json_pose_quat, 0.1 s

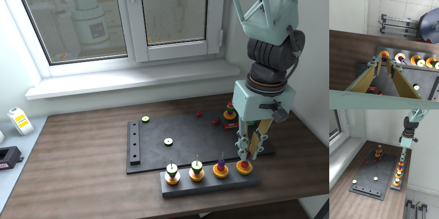R 722 -417 128, 0 0 -100, -53 85 0, 19. Base. Camera 218 -412 659, 69 38 -61, 43 -90 -7
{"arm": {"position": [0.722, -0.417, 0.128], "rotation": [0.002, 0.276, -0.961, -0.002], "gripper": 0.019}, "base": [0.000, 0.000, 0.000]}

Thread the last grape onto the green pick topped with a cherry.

{"arm": {"position": [0.722, -0.417, 0.107], "rotation": [0.000, 0.276, -0.961, 0.000], "gripper": 0.017}}
